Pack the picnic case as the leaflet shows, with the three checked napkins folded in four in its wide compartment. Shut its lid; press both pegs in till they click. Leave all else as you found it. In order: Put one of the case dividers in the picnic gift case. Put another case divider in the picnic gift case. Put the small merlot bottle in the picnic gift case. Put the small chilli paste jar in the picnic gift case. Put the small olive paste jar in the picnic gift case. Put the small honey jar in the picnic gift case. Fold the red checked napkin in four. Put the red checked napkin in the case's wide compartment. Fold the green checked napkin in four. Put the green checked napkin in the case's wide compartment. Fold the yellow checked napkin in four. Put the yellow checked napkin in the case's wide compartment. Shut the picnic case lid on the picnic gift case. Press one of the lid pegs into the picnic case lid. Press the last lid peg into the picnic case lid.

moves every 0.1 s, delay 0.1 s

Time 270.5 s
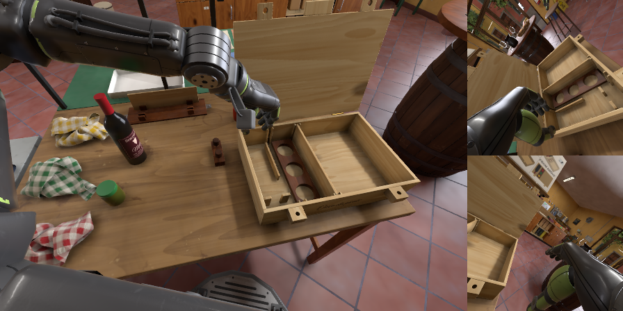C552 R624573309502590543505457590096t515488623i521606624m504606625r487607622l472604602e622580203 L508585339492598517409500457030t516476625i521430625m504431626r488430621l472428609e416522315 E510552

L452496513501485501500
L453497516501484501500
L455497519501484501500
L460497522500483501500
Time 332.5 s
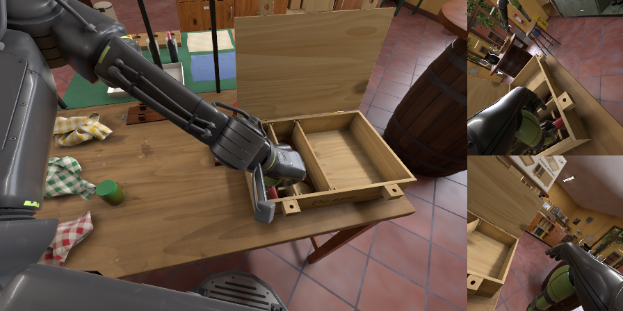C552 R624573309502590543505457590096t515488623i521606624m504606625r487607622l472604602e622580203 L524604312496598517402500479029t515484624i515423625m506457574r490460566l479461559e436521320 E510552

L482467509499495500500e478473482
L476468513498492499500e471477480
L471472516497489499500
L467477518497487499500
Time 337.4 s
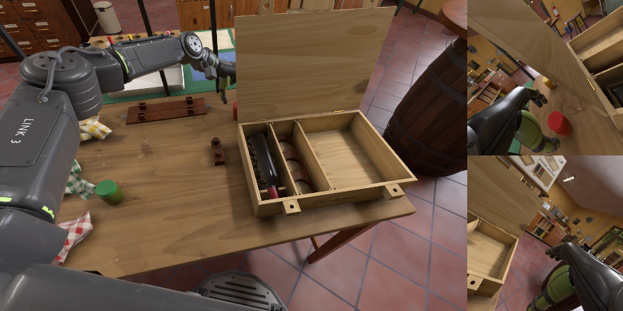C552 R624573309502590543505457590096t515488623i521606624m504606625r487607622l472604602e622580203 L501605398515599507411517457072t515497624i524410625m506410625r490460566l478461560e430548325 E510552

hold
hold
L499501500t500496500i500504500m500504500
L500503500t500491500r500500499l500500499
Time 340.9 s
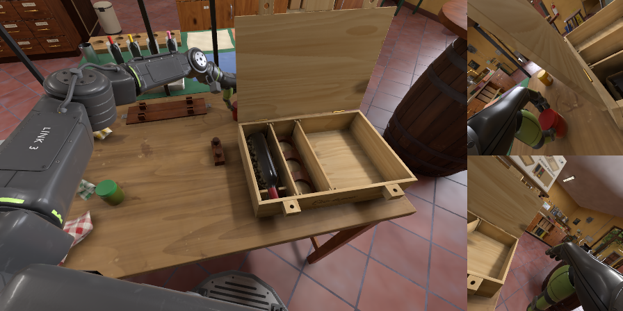C552 R624573309502590543505457590096t515488623i521606624m504606625r487607622l472604602e623580203 L502615398515599508411517457040t515480624i524426625m506424625r490460558l479460553e432555325 E510552

Lr499499499l500499499
L499496499
L499493499
L498490500r500498499
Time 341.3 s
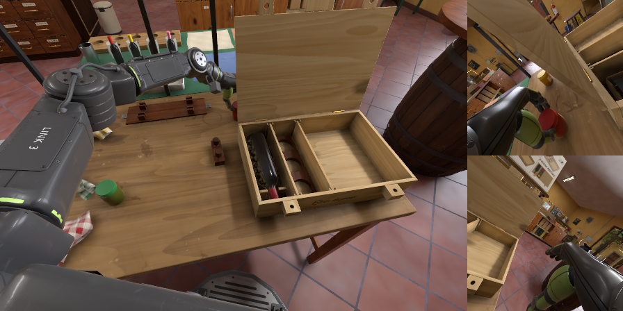C552 R624573309502590543505457590096t515488623i521606624m504606625r487607622l472604602e623580203 L502615398515599507411517457040t515481624i524427625m506425625r490459557l478458551e432555325 E510552

L498490499
L499489499e500491500
L499490499t502481496i499510498m500508498
L499493499t502478495i499511498m500509498
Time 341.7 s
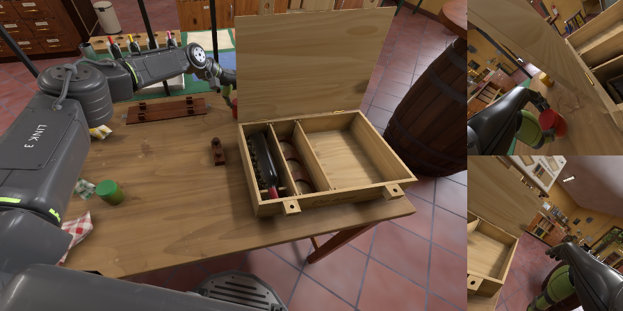C552 R624573309502590543505457590096t515488623i521606624m504606625r487607622l472604602e623580203 L502611398515599507411517457040t515481624i524427625m506425625r490457556l478458551e432552325 E510552

Lt502476494i498512497m500510497
hold
hold
L495491498i499512498m500510498
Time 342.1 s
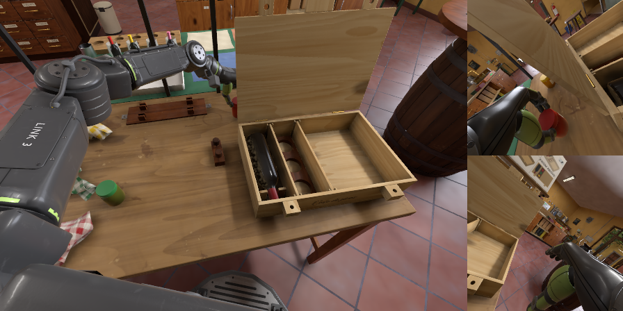C552 R624573309502590543505457590096t515488623i521606624m504606625r487607622l472604602e622580203 L502610398515599507411517457040t515481624i524427625m506425625r490457556l478458551e431551325 E510552

L490482497
L481474495
L472470492
L465472488
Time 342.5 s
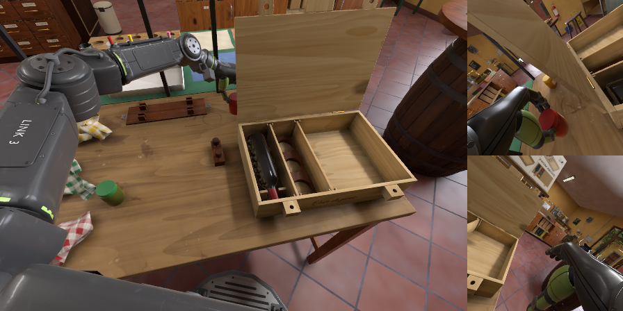C552 R624573309502590543505457590096t515488623i521606624m504606625r487607622l472604602e622580203 L498604397515599508412517457040t515480624i524427625m506425625r490457556l478458551e426548324 E510552

L463478483e464483486
L464482479
L466483475500500500500
L474485469500497500500
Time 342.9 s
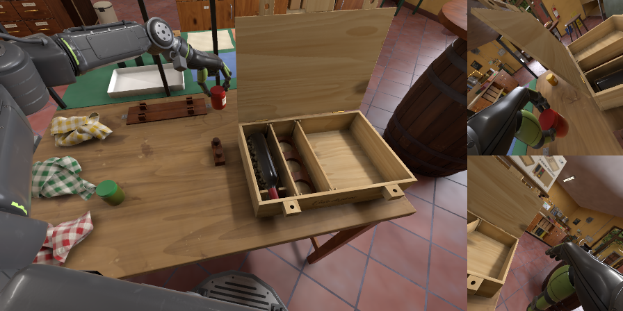C552 R624573309502590543505457590096t515488623i521606624m504606625r487607622l472604602e623580203 L483594390516598508412517457040t515480624i524427625m506425625r490457556l478458551e410540317 E510552

L483486462500494500500e467479474
L491488457499492500500
L496490456499492500500
L499493455499492501500e479487476
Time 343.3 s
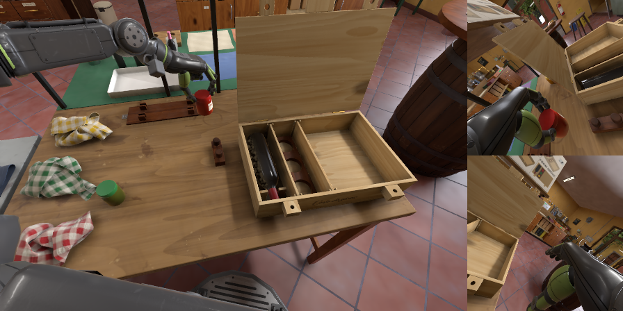C552 R624573309502590543505457590096t515488623i521606624m504606625r487607622l472604602e623580203 L475589375515598509415518450040t515480624i524427625m506425625r490457556l478458551e395532306 E510552

L503495456499491501500e482496480
L513497462499489500500t503477494e491498490
L523498470500487500500e505495503
L533498478500486500500
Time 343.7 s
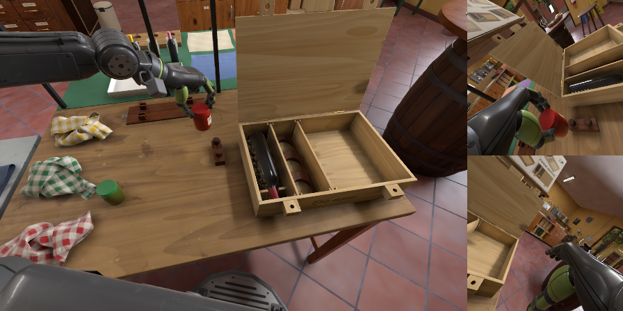C552 R624573309502590543505457590096t515488623i521606624m504606625r487607622l472604602e623580204 L477587357513599511423517438040t515480624i524427625m506425625r490457556l478458551e388529298 E510552

L540499483500487499500
L543498488500488499500
L544498492500488499500
L544499498500487499500e551490527
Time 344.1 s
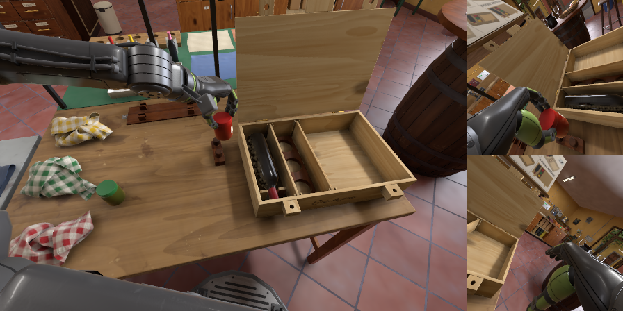C552 R624573309502590543505457590096t515488623i521606624m504606625r487607622l472604602e623580203 L493587349510599513436517425040t516480624i524427625m506425625r490457556l478458551e399525307 E510552

L543499504500487500500e555491524
L543499507500488500500e555494520
L543500508500488499500e556498516
L542501510500488499500e555499511
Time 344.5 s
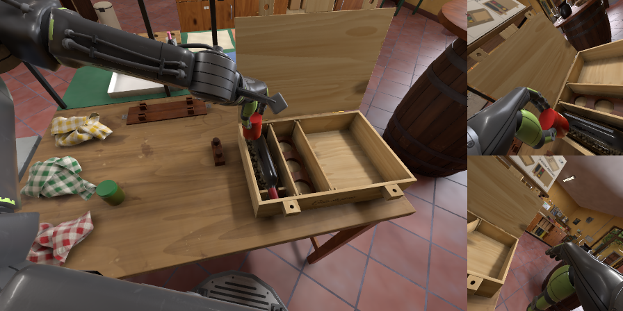C552 R624573309502590543505457590096t515488623i521606624m504606625r487607622l472604602e622580203 L513587350507599515451516414040t516480624i524427625m506425625r490457556l478458551e422522317 E510552

L541502511500488500500
L539507511500489500500
L534514512501491499500
L523525511501494499500
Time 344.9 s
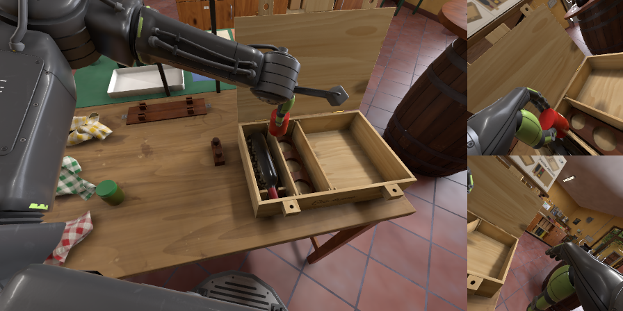C552 R624573309502590542505457590096t515488623i521606624m504606625r487607622l472604602e622580203 L531589355505599515468516407040t516480624i524427626m506425625r490457556l478458551e446523322 E510552

L512534509e523522504
L504531504e513517503
L500521500
L498509499
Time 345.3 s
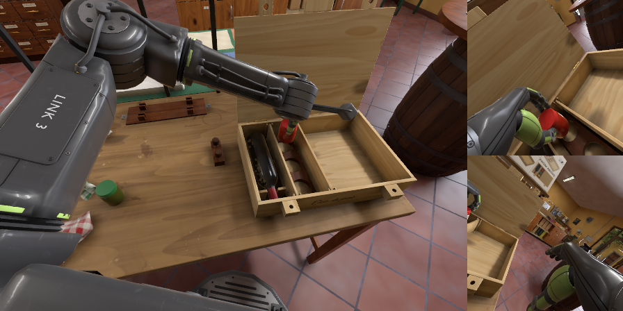C552 R623573309502590542505457590096t515488623i521606624m504606625r487607622l472604602e622580203 L538602359504599516473517405040t516480624i524427626m506425625r490457556l478458551e456532323 E510552

hold
hold
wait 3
L499497499
hold
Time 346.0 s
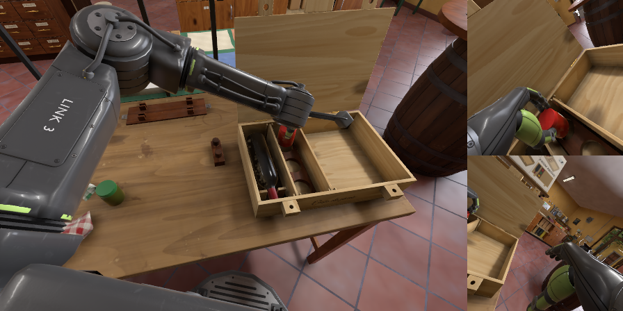C552 R623573309502590543505457590096t515488623i521606624m504606625r487607622l472604602e622580203 L538605359505599516472517405040t516480624i524427626m506425625r490457556l478458551e456534324 E510552

hold
hold
L499499500
L499501500
L500503499
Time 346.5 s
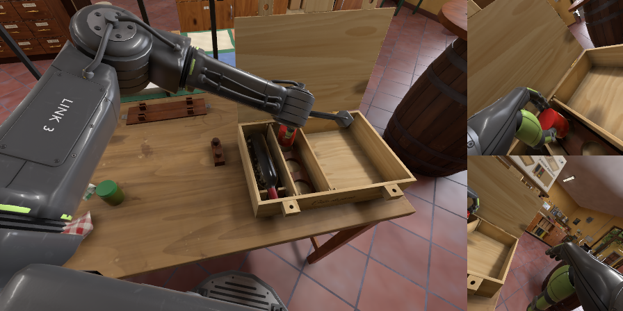C552 R623573309502590543505457590096t515488623i521606624m504606625r487607622l472604602e622580203 L538605359505599516473517405040t516480624i524427626m506425625r490457556l478458551e457533324 E510552

L500503499
L500503500
L500503500
L500503499
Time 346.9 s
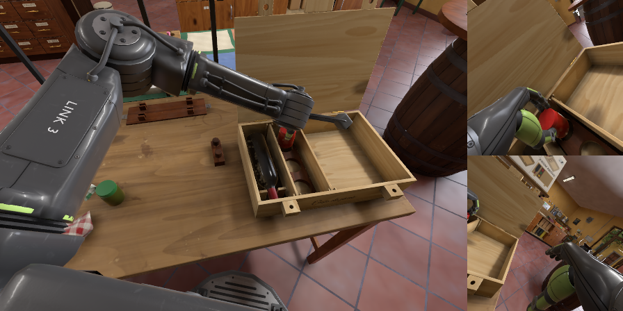C552 R623573309502590543505457590096t515488623i521606624m504606625r487607622l472604602e622580203 L539607359505599516473517405040t516480624i524427626m506425625r490457556l478458551e457535324 E510552

L499503499
L499503499
L499503499
L499503499
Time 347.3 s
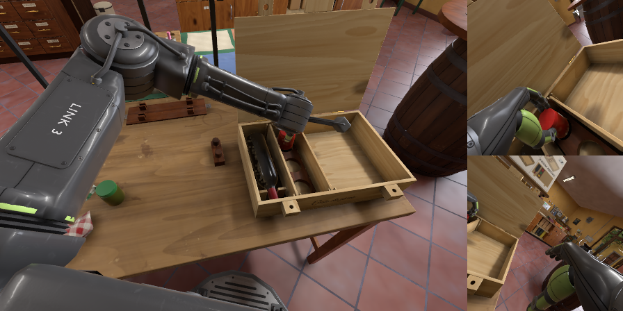C552 R623573309502590543505457590096t515488623i521606624m504606625r487607622l472604602e622580203 L539609359505599516472517405040t516480624i524427626m506425625r490457556l478458551e458536324 E510552

L498503499
L499503499t501477495i498513497m500511497
L499504500
L499503500
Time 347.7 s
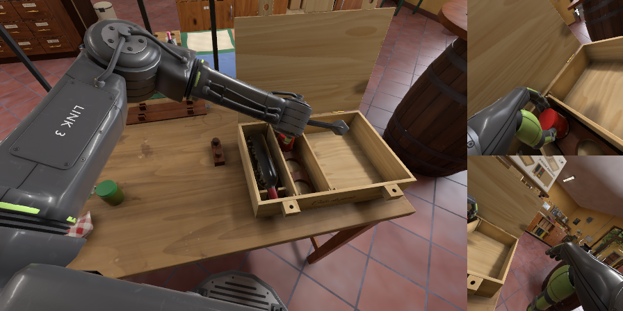C552 R623573309502590543505457590096t515488623i521606624m504606625r487607622l472604602e622580203 L539611359505599516472517405040t516480624i524427625m506425625r490457556l478458551e458538324 E510552

L498503499
L499503499
L499503499
L499503499
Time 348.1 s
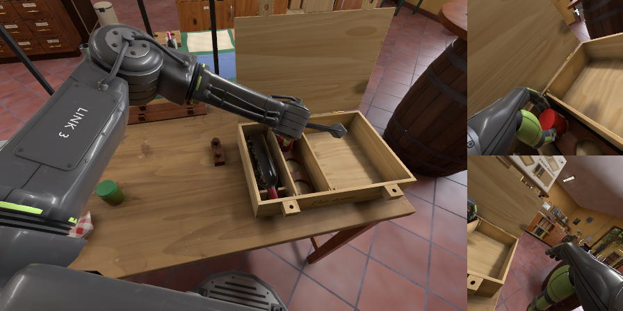C552 R623573309502590543505457590096t515488623i521606624m504606625r487607622l472604602e622580203 L539613359505599516472517405040t516481625i524427625m506425625r490457556l478458551e458539324 E510552

L498504499
L499498499
L498498499
hold
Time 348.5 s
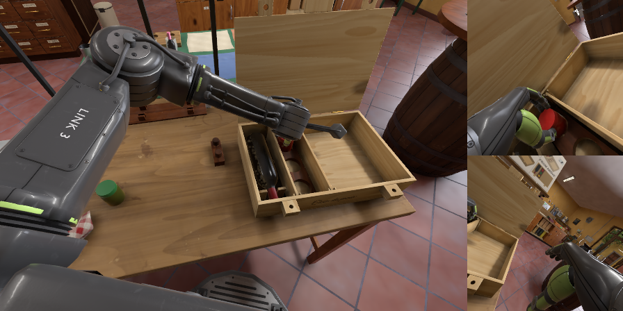C552 R623573309502590543505457590096t515488623i521606624m504606625r487607622l472604602e622580203 L539614359505599516472517405040t516481625i524427625m506425625r490457556l478458551e458540325 E510552

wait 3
Lt501481496i498510498m500508498
Lt500493499i499504499m500503499
Lt500501500i500499500m500499500
Lt500503500i500497500m500497500
Lt500505500i500495500m500495500
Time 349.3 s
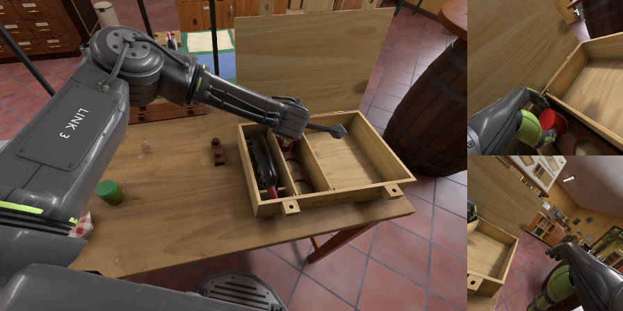C552 R623573309502590543505457590096t515488623i521606624m504606625r487607622l472604602e622580203 L539614359505599516472517405042t516482625i524426625m506424625r490457556l478458551e458540325 E510552

Lt500506500i500494500m500494500r500501502l500500502
Lt500504500i500495500m500496500r500502506l501502505
Lt500501500i500498500m500500499r500501504l500501503
Lm500501500r500501503l501502505
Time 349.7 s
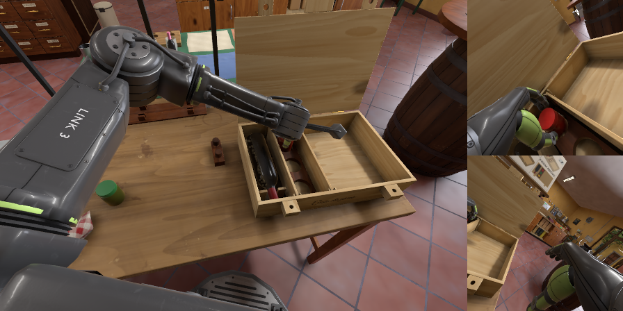C552 R623573309502590543505457590096t515488623i521606624m504606625r487607622l472604602e622580203 L539614359505599516472517405054t516487625i524419625m506419625r490458558l478459553e458540325 E510552

Lr500502504l500501504
hold
Lr500501503
Ll501500501
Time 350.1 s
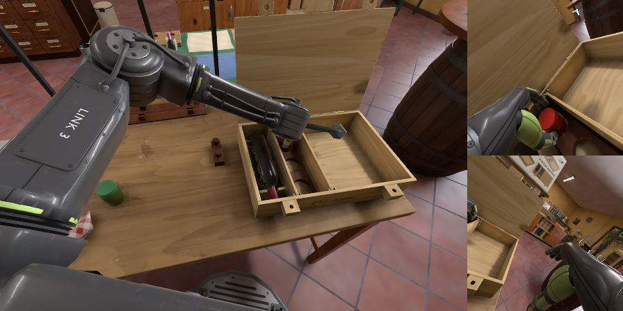C552 R623573309502590543505457590096t515488623i521606624m504606625r487607622l472604602e622580203 L539614359505599516472517405053t516487625i524419625m506420625r490461564l478461558e458540325 E510552

Lr500499501
Lr500499501
Lr500499501
L499492499
L499485499
L498482499
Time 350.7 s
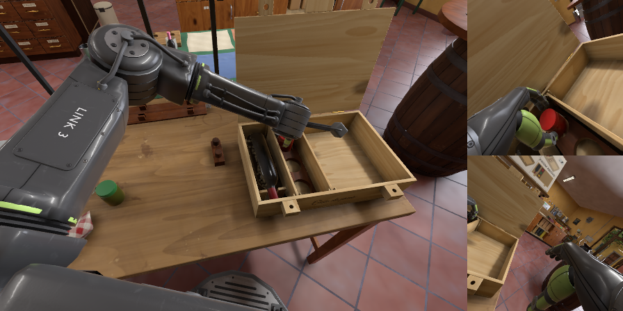C552 R623573309502590543505457590096t515488623i521606624m504606625r487607622l472604602e622580203 L539612359505599517472517405053t516487625i524419625m506420625r490460566l479461559e458539324 E510552

L499482499
L499488500
hold
hold
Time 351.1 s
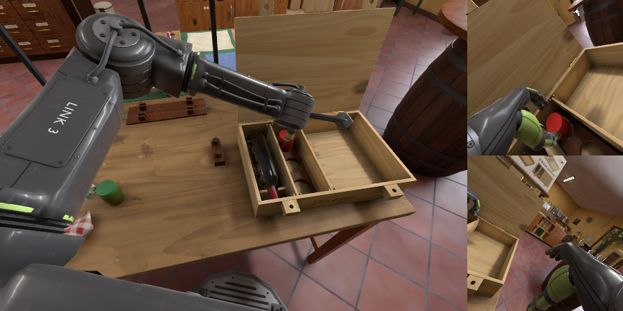C552 R623573309502590543505457590096t515488623i521606624m504606625r487607622l472604602e622580203 L539606360505599516472517405053t516487625i524419625m506420625r490460566l479461559e457536324 E510552

hold
L499489497t499509500i500492500m500491500
L498479494e499485497
L495470491e495479496
L489468487e489479496
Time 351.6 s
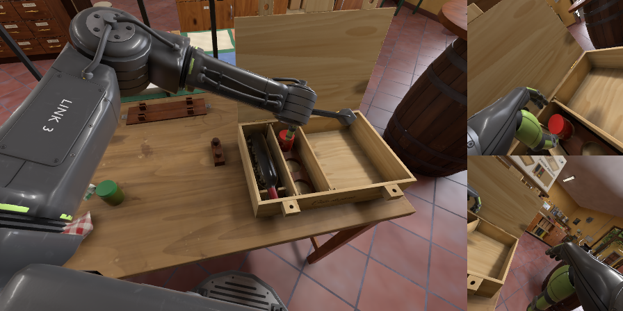C552 R623573309502590542505457590096t515488623i521606624m504606625r487607622l472604602e622580203 L539602358505599517472517405065t515493625i524413626m506413625r490460566l479461559e456533323 E510552

L476474482499501500500e475481497
L462483480498501501500e464484497
L454489480498501501500e458487496
L453493481499501500500e456490494
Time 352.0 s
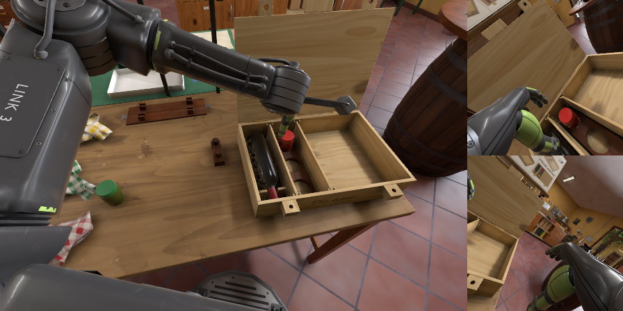C552 R623573309502590543505457590096t515488623i521606624m504606625r487607622l472604602e622580203 L529591352504599515472516405070t514496625i524411625m506411625r490460566l479461559e445525322 E510552

L453495482499501500500e455492491
L452497482499501501500e454496489
L452498483498502501500e453499486
L451499484498502501500e451501483
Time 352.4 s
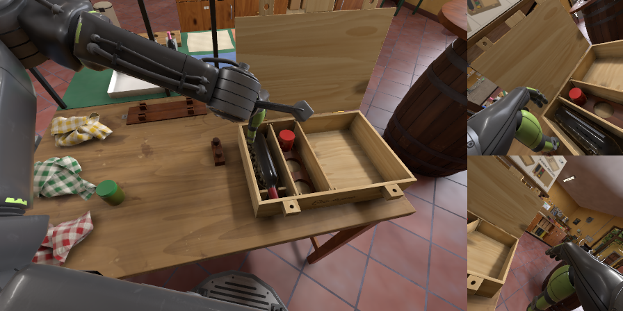C552 R624573309502590543505457590096t515488623i521606624m504606625r487607622l472604602e622580203 L509589344505599514470515406070t514496625i524411625m506411625r490460566l479461559e426521318 E510552

L450501485498502501500e450504479
L451501486498502501500e450506474
L452501486497502501500
L451501486497502501500
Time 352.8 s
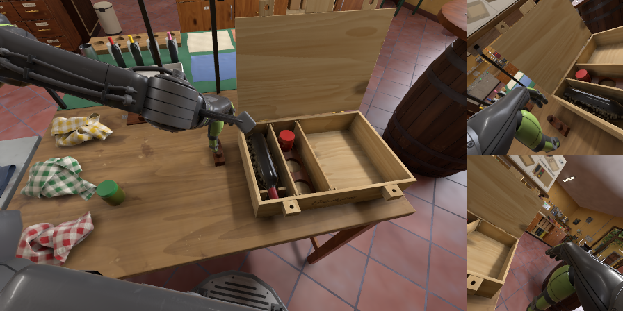C552 R624573309502590543505457590096t515488623i521606624m504606625r487607622l472604602e623580203 L488589337504599511467512406070t514496625i524411625m506411625r490460566l479461559e403523309 E510552

L450501486498502501500
L450502487498502502500
L462502492498502501500
L483501497
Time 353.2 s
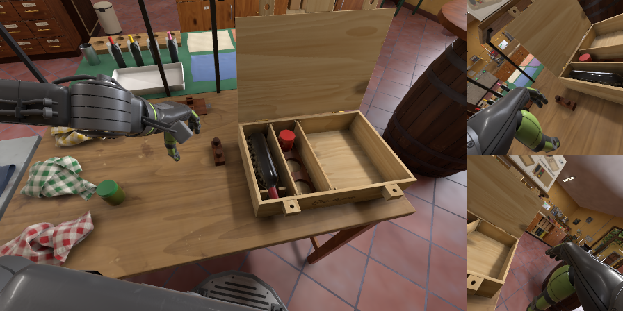C552 R624573309502590543505457590096t515488623i521606624m504606625r487607622l472604602e623580204 L467590331503600508464509407070t514496625i524411625m506411625r490460566l479461559e381532290 E510552

hold
hold
L500499501
hold
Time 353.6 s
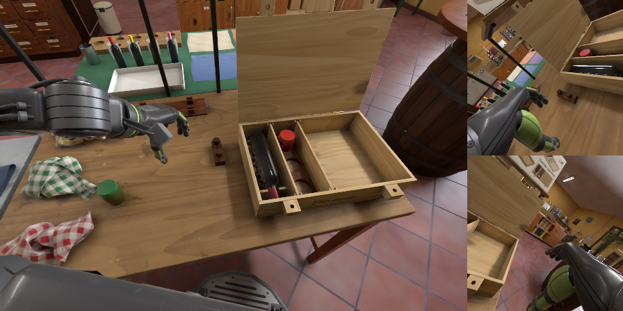C552 R624573309502590543505457590096t515488623i521606624m504606625r487607622l472604602e623580204 L463590330503600507463508407070t514496625i524411625m506411625r490460566l479461559e377536285 E510552

hold
L497500500499503500500
L496500501499507501500
L492500500500510501500
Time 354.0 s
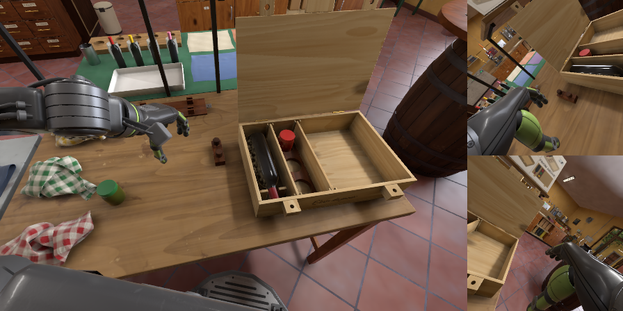C552 R624573309502590543505457590096t515488623i521606624m504606625r487607622l472604602e623580204 L463590330503600506461507408070t514496625i524411625m506411625r490460566l479461559e377536285 E510552

L488501499500513500500
L484502498499515500500
L480502497499516501500
L476502496499517501500
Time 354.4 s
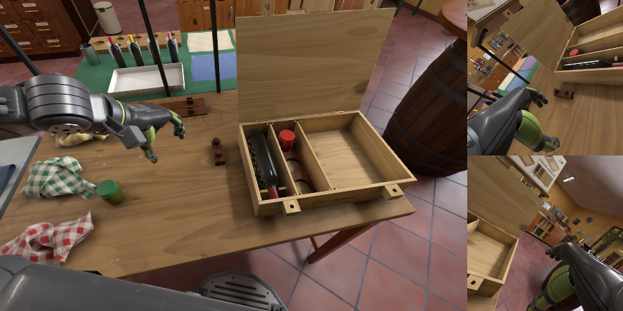C552 R624573309502590543505457590096t515488623i521606624m504606625r487607622l472604602e623580204 L458591330503600505445506417070t514496625i524411625m506411625r490460566l479461559e372542277 E510552

L474503496500518500500
L472503495500518500500
L470504493500517501500
L464506490500516501500e497525470
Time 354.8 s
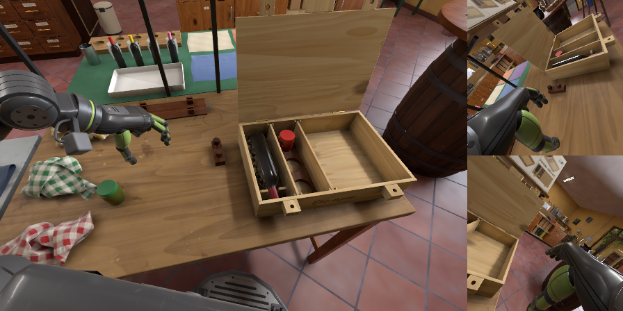C552 R624573309502590543505457590096t515488623i521606624m504606625r487607622l472604602e623580204 L447592328504600504426506433070t514496625i524411625m506411625r490460566l479461559e368551263 E510552

L459508486500515501500e499530467
L456510483500515500500e502530467
L457512482499513500500e503524469
L465515485499510501500e503517475
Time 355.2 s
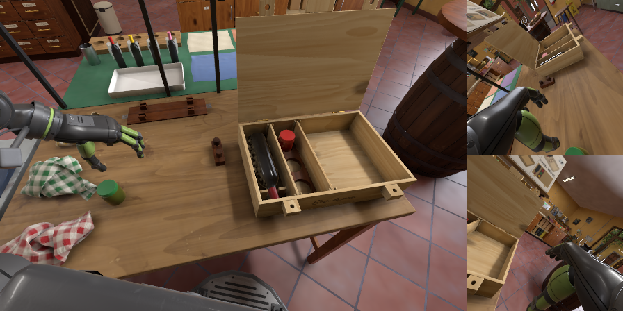C552 R624573309502590543505457590096t515488623i521606624m504606625r487607622l472604602e623580204 L430595322505600503412506452070t514496625i524411625m506411625r490460566l479461559e367564249 E510552

L474518488500508502500e504513482
L484517492
L491514496
L496509498
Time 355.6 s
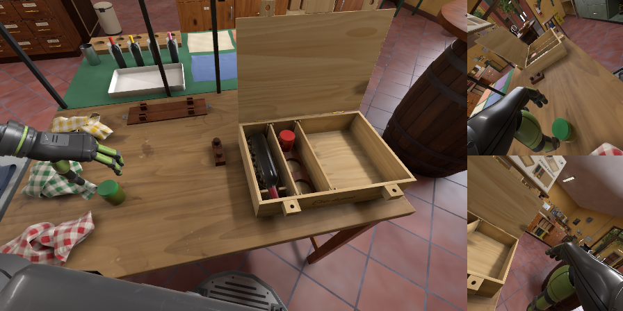C552 R624573309502590543505457590096t515488623i521606624m504606625r487607622l472604602e623580204 L419603316505600503408505462070t514496625i524411625m506411625r490460566l479461559e369571240 E510552

hold
hold
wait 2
L500500501
L501501502
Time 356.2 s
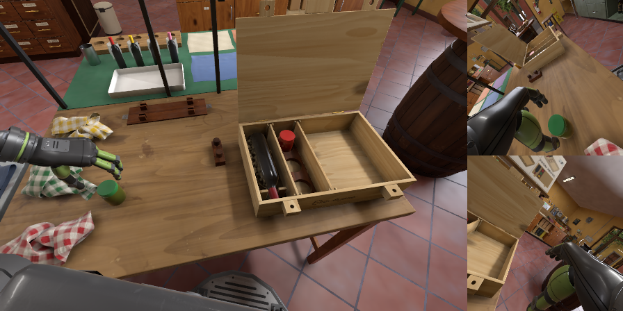C552 R624573309502590543505457590096t515488623i521606624m504606625r487607622l472604602e623580204 L418605315504600502408505462070t514496625i524411625m506411625r490460566l479461559e369571239 E510552

hold
hold
hold
L500502501t501496500i500504500m500504500
L499504501
